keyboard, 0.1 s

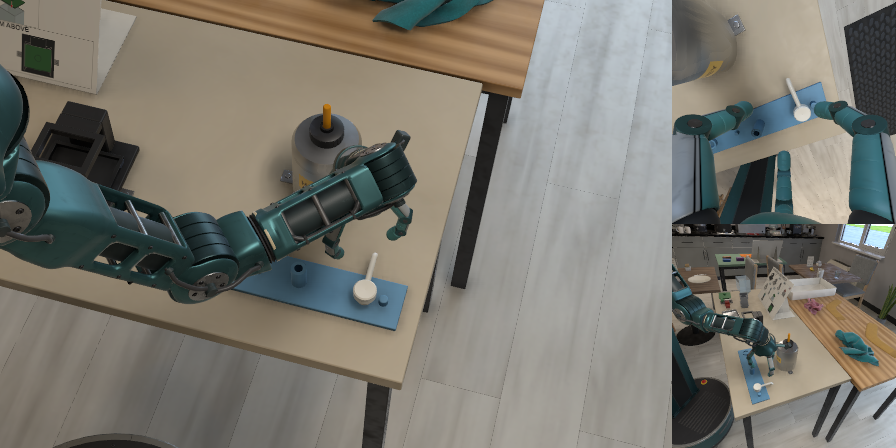R 53 1380 886, 0 100 0, 37 0 -93, 81, tips 0 -50 152, 42 24 153, -42 24 153. Base. Camera 2275, 1 84 54, 100 -1 0

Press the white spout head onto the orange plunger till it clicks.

> d2 f12 s11 q4
